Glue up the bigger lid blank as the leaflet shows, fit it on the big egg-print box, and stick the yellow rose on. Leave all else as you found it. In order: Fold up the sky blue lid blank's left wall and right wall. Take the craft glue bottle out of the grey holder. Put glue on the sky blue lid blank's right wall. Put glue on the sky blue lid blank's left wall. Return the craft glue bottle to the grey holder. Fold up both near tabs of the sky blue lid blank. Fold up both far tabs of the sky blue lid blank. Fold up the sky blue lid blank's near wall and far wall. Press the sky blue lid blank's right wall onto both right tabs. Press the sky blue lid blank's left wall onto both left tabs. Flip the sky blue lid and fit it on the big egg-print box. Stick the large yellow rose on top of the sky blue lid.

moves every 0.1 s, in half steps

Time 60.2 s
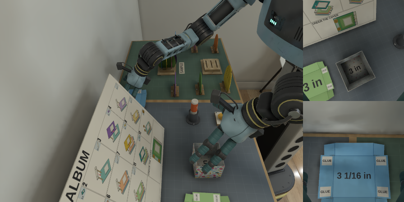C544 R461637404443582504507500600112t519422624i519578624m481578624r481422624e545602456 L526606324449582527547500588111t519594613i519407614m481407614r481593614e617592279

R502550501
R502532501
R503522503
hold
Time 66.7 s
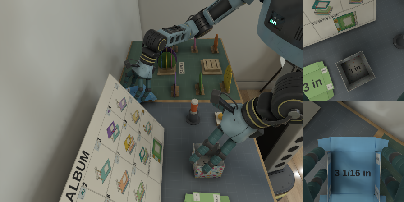C544 R471634400455584470445500584079t519452631i519548631m481548631r481452631e548601471 L526606324449582527547500588111t519594613i519407614m481407614r481593614e617592280

R521510494496458505500
R520514496496462505500
R514520499497474503500
R508526499499486502500
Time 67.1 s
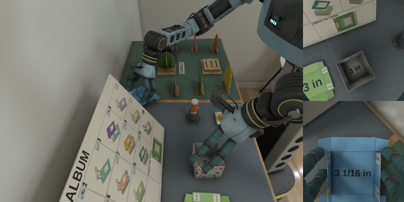C544 R474636399461582458427500569079t519452631i519548631m481548631r481452631e550601476 L526606324449582527547500588111t519594613i519407614m481407614r481593614e617592280

R506526500
R503522500
R502514501
hold
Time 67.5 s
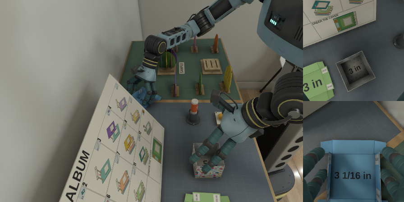C544 R474640399462582457426500567079t519452631i519548631m481548631r481452631e551601475 L526606324449582527547500588111t519594613i519407614m481407614r481593614e617592280

hold
hold
Rt500489500i500511500m500511500r500489500
Rt500479498i500521498m500521498r500479498
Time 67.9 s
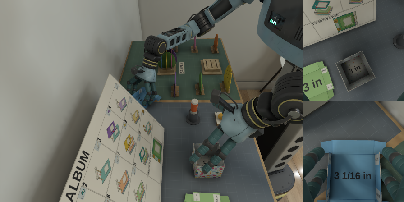C544 R474641399461582457426500567083t519450632i519549631m481549631r481451631e551601475 L526606324449582527547500588111t519594613i519407614m481407614r481593614e617592280

Ri500520498
Rr500487498
hold
hold
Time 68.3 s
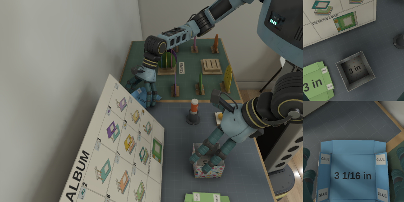C544 R474641399461582457426500567112t519432630i519568629m481568630r481431629e551601475 L526606324449582527547500588111t519594613i519407614m481407614r481593614e617592280

hold
hold
R503486500
R504460498e489488506
R518436492e488484508
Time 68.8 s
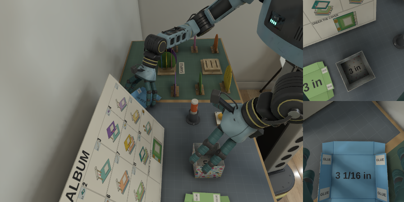C544 R474638399461582457426500567112t519431629i519569629m481569629r481431629e550601476 L526606324449582527547500588111t519594613i519407614m481407614r481593614e617592280

R542426479e492488506
R570424463500502500500e497498500
R587430451
R598438445500502500500
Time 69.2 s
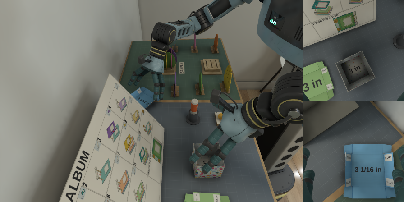C544 R485625393461582458427500568112t519431629i519569629m481569629r481431629e549600476 L526606324449582527547500588111t519594613i519407614m481407614r481593614e617592279

R601444442498502499500
R605452440500502497500
R606458439500502497500
R608466440500502500500
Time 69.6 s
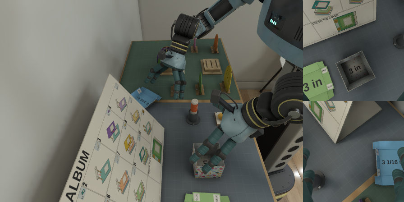C544 R503616383460582458428500569112t519431629i519569629m481569629r481431629e549602470 L526606324449582527547500588111t519594613i519407614m481407614r481593614e617592280

R602476443500502500500
R593482448e498512448
R578488456498502499500
R558490471
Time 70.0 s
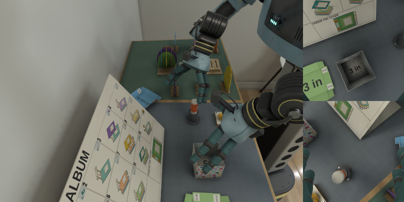C544 R518612374459582459429500570112t519431629i519569629m481569629r481431629e549605461 L526606324449582527547500588111t519594613i519407614m481407614r481593614e617592280

R532496485
hold
hold
hold
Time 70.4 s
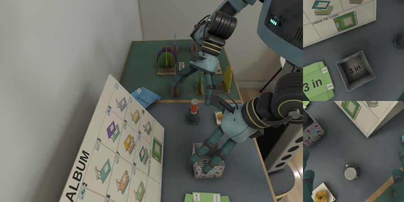C544 R523612371459582459429500570112t519431629i519569629m481569629r481431629e550606459 L526606324449582527547500588111t519594613i519407614m481407614r481593614e617592280

R504508501t500504502i500497502m500497502r500504502
R506516500t500511502i500489502m500490502r500511502
R507526498m500489502r500511502
R508532497t500512500i500488500m500487500r500514500
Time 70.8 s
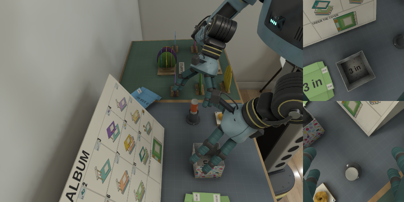C544 R524615370460582459429500570102t519441632i519560631m481560632r481440631e551607459 L526606324449582527547500588111t519594613i519407614m481407614r481593614e617592280

R507536498t500511500i500488500m500489500r500512500
R506536500t500511500i500488500m500489500r500511500
R503532503t500511500i500488500m500489500r500512500
R502528501t500511500i500488500m500489500r500512500
